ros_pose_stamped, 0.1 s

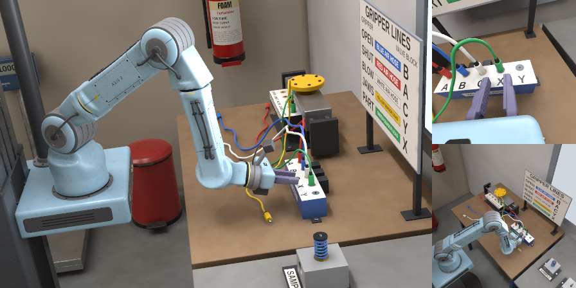R 602 -206 83, 96 3 -29, 4 -100 3, 24. Camera 370 -1591 870, 4 90 -43, 99 -9 -11
pose: {position: {x: 0.6019, y: -0.2060, z: 0.0832}, orientation: {x: 0.803, y: 0.027, z: 0.595, w: 0.001}}
gripper: {position: 0.0235}

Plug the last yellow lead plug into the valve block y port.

pose: {position: {x: 0.5866, y: -0.2051, z: 0.0911}, orientation: {x: 0.822, y: 0.088, z: 0.563, w: 0.008}}
